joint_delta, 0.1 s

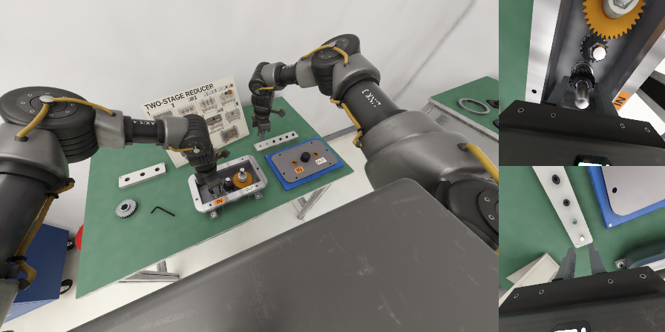R joints 94 23 -124 66 -61 16 54, 627 -297 90, -1 0 -100, -99 15 1, 25. L joints 93 -6 -118 91 -62 2 107, 458 -14 77, 0 0 -100, -98 -18 0, 47. Torso joints 804. Base. Camera 117 -28 668, 53 -22 -82, -38 -92 0

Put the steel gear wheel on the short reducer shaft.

R500500500501500500500500 L505501504504497503503500
